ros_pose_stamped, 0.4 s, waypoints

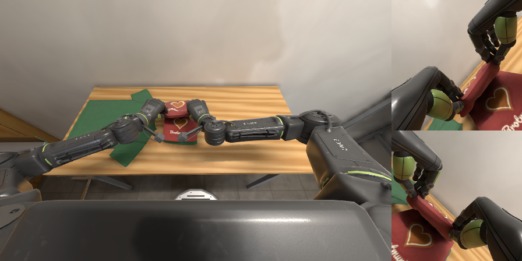R 477 27 130, 49 20 -85, 79 32 53, 0, tips 17 38 124, 17 55 126, 3 51 126, -13 47 122, -28 48 110. L 479 144 130, 50 -12 -86, -78 37 -50, 1, tips 13 -35 124, 21 -51 126, 3 -51 128, -13 -47 122, -28 -49 109. Base. Head 0 58. Camera 92 1 597, 53 0 -85, 0 -100 0
right_pose: {position: {x: 0.4770, y: 0.0268, z: 0.1301}, orientation: {x: 0.537, y: 0.798, z: 0.227, w: 0.152}}
right_gripper: {position: 0.0002}
right_thumb: {thumb_x: 0.0174, thumb_y: 0.0379, thumb_z: 0.1242}
right_index: {index_x: 0.0172, index_y: 0.0547, index_z: 0.1261}
right_middle: {middle_x: 0.0034, middle_y: 0.0515, middle_z: 0.1262}
right_ring: {ring_x: -0.0127, ring_y: 0.0474, ring_z: 0.1218}
right_little: {little_x: -0.0276, little_y: 0.0484, little_z: 0.1096}
left_pose: {position: {x: 0.4793, y: 0.1444, z: 0.1299}, orientation: {x: -0.526, y: 0.808, z: -0.194, w: 0.181}}
left_gripper: {position: 0.0011}
left_thumb: {thumb_x: 0.0132, thumb_y: -0.0352, thumb_z: 0.1238}
left_index: {index_x: 0.0210, index_y: -0.0515, index_z: 0.1259}
left_middle: {middle_x: 0.0026, middle_y: -0.0511, middle_z: 0.1275}
left_ring: {ring_x: -0.0125, ring_y: -0.0466, ring_z: 0.1219}
left_little: {little_x: -0.0279, little_y: -0.0486, little_z: 0.1095}
base: {forward: 0.0000, left: 0.0000, turn_left: 0.000}
head: {pan: 0.001, tilt: 1.012}

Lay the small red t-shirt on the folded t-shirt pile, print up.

right_pose: {position: {x: 0.4383, y: 0.0271, z: 0.0951}, orientation: {x: 0.536, y: 0.796, z: 0.231, w: 0.161}}
right_gripper: {position: 0.0000}
right_thumb: {thumb_x: 0.0188, thumb_y: 0.0669, thumb_z: 0.1101}
right_index: {index_x: 0.0197, index_y: 0.0351, index_z: 0.1182}
right_middle: {middle_x: 0.0047, middle_y: 0.0409, middle_z: 0.1205}
right_ring: {ring_x: -0.0127, ring_y: 0.0479, ring_z: 0.1218}
left_pose: {position: {x: 0.4419, y: 0.1455, z: 0.0942}, orientation: {x: -0.523, y: 0.805, z: -0.204, w: 0.193}}
left_gripper: {position: 0.0000}
left_thumb: {thumb_x: 0.0186, thumb_y: -0.0653, thumb_z: 0.1104}
left_index: {index_x: 0.0191, index_y: -0.0328, index_z: 0.1178}
left_middle: {middle_x: 0.0053, middle_y: -0.0381, middle_z: 0.1202}
left_ring: {ring_x: -0.0125, ring_y: -0.0464, ring_z: 0.1218}
left_little: {little_x: -0.0278, little_y: -0.0486, little_z: 0.1095}
